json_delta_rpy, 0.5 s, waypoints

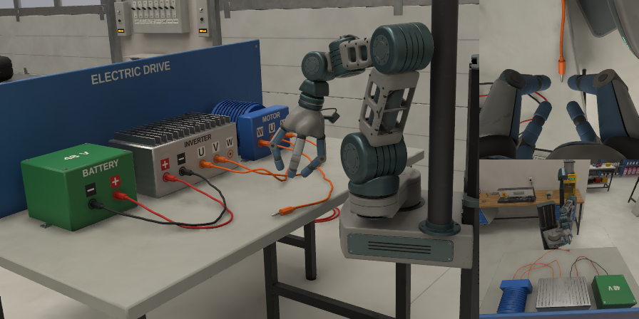R 295 69 976, 29 4 -96, -19 98 -1, 41, tips 0 -30 158, 31 0 158, 0 30 158, -30 0 157. Base. Camera -110 1549 1431, 33 -90 -27, -94 -33 -6

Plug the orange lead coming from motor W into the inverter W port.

{"arm": {"position": {"x": 9.4, "y": -19.7, "z": -87.5}, "rotation": {"roll": -2.5, "pitch": 16.8, "yaw": -1.9}, "index": {"index_x": -0.3, "index_y": 0.0, "index_z": -0.6}, "middle": {"middle_x": 0.0, "middle_y": -0.1, "middle_z": 0.0}, "ring": {"ring_x": 0.1, "ring_y": 0.0, "ring_z": -0.2}}}
